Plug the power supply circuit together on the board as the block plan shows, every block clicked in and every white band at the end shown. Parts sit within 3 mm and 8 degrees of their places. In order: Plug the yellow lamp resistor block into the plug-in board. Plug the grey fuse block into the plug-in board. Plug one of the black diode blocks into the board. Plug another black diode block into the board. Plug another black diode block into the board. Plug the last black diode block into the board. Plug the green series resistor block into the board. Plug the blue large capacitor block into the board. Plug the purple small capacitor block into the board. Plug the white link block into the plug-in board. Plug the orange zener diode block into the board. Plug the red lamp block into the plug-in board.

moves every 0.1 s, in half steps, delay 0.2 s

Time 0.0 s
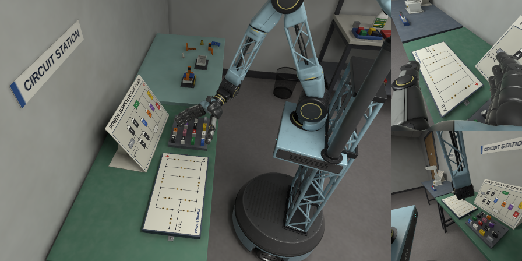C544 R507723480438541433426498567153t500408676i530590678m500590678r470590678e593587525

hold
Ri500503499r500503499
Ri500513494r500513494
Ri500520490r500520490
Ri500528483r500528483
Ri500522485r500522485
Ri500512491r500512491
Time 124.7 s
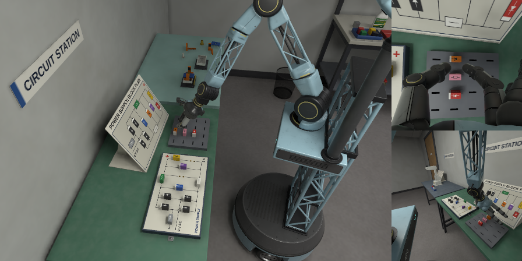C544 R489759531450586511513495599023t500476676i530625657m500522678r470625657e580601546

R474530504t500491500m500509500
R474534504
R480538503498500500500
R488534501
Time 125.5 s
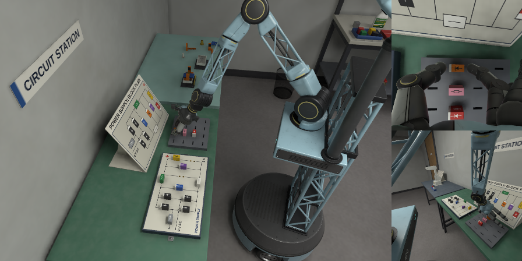C544 R482771532450586510513496599044t500465676i530625657m500533678r470625657e570612553

R500514500
R500508500
hold
hold
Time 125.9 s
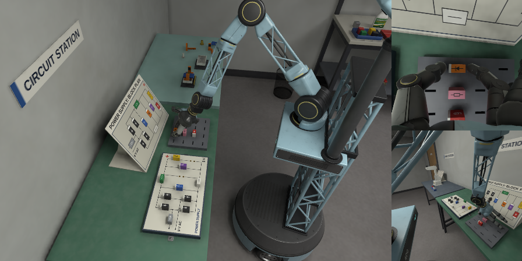C544 R482775532450586510513496599044t500465676i530625657m500533678r470625657e568616556

hold
Rt500503500m500496500
Rt500505500m500495500
Rm500495500
Rt500505500m500495500
Rt500505500m500495500
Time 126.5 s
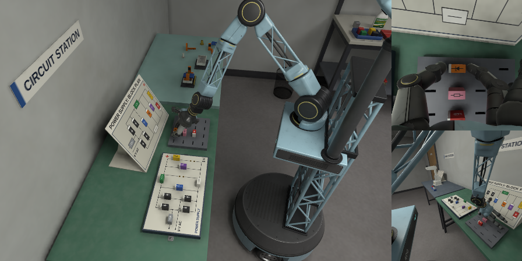C544 R482775532450586510513496599040t500467676i530625657m500530678r470625657e568616556

Rt500500501m500499500
Rt500511497i500497503m500482494r500498502
Rt500522491i500495504m500465484r500494505
Rt500532485i500493506m500454475r500491508
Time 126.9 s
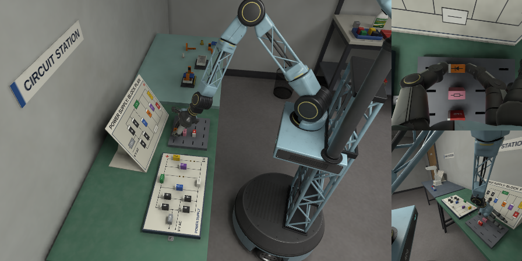C544 R482775532450586510513496599034t500470676i530624657m500527679r470625657e568616556

Rt500531486i500492506m500456476r500492507
R500490500t500531487i500492506m500454476r500492506
R500472500i500492506r500492506
R502450491500502500500i500492505r500494504
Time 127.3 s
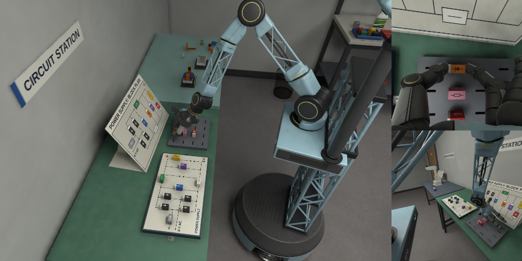C544 R482775532450586510513496599029t500473675i530617663m500525677r470617664e568616556

R505432478500506500500i500492505r500498501
R505434462500516500500i500492505
R506452447500528500500i500492505
R506476437500536498500i500492504e488482431
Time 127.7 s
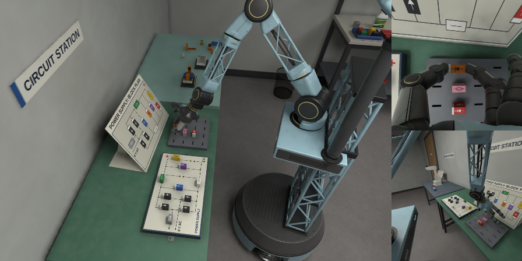C544 R483764529450586511516496599029t500473675i530607670m500525677r470605672e572608549

R507488433500538498500i500491504r500504497
R508494430502538500500
R508498430502538500500
R508502428502538500500
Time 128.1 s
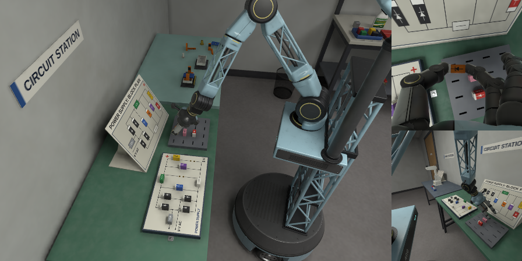C544 R484759517454586523540497592029t500473675i530597675m500525677r470602674e572603535

R508502430500538498500
R508502430500538498500
R508500430500538500500
R508502430500538500500
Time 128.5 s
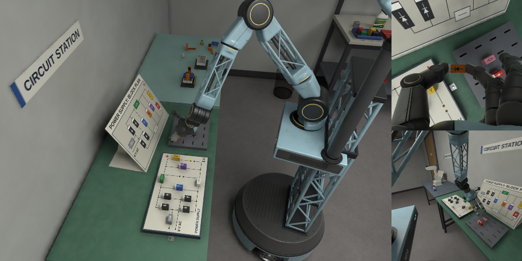C544 R486759502463586535563496577029t500473675i530595676m500525677r470601674e565605524

R506502431500538500500
R507500433502538500500
R507500433502538500500
R507500433500536500500
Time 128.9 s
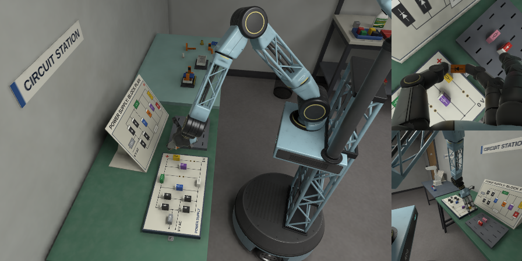C544 R488759488473586543582497557029t500473675i530595676m500525677r470601674e558610514

R505502433500536500500
R505502435500538500500
R507502433500538500500
R507502435500538500500
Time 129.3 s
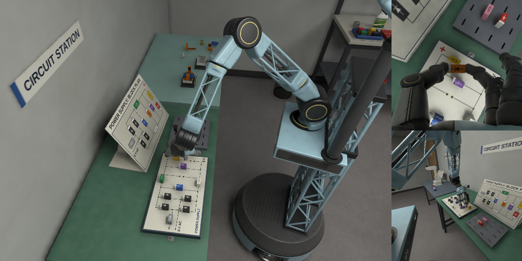C544 R489759474486586549594496533029t500473675i530595676m500525677r470601674e551616504

R507502435500536500500
R505506435500536500500
R505506435500536500500
R506508439500530498500
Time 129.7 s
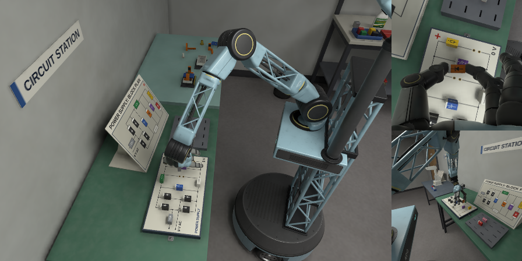C544 R491759460500586551600496506029t500473675i530595676m500525677r470601674e546623495

R506508447500518498500
R504506466500508500500
R505502485
R501500498
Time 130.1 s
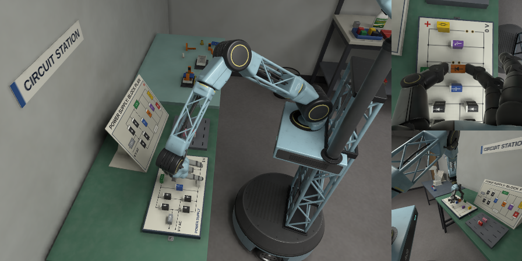C544 R492761448510586551599496487029t500473675i530595676m500525677r470601674e542631487

R500500502498500500500
R500500500
hold
Ri500513494r500507495
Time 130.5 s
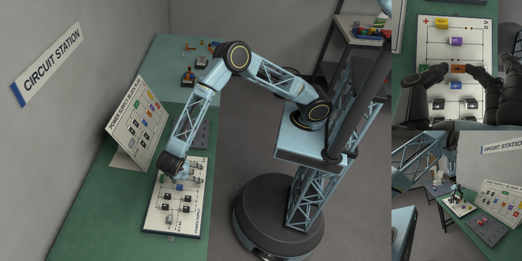C544 R493761447510586550599496487029t500473675i530595676m500525677r470601674e541631486

Ri500518490
Ri500518489
Ri500517488r500507495
Ri500513490
Ri500510492r500507495
